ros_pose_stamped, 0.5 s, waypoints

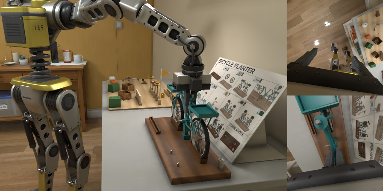R -50 -745 136, 3 2 -100, 61 -79 0, 7. L 354 196 382, 0 0 -100, 0 -100 0, 110. Base. Camera -742 -933 404, 85 44 -30, 46 -89 1
right_pose: {position: {x: -0.0498, y: -0.7446, z: 0.1363}, orientation: {x: -0.947, y: -0.322, z: -0.015, w: 0.006}}
right_gripper: {position: 0.0072}
left_pose: {position: {x: 0.3537, y: 0.1960, z: 0.3817}, orientation: {x: 1.000, y: 0.001, z: 0.000, w: 0.000}}
left_gripper: {position: 0.1100}
base: {forward: 0.0000, left: 0.0000, turn_left: 0.000}

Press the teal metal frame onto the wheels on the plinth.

right_pose: {position: {x: -0.0499, y: -0.7448, z: 0.1234}, orientation: {x: -0.947, y: -0.322, z: -0.015, w: 0.006}}
right_gripper: {position: 0.0002}
left_pose: {position: {x: 0.3537, y: 0.1962, z: 0.3816}, orientation: {x: 1.000, y: 0.001, z: 0.000, w: 0.000}}
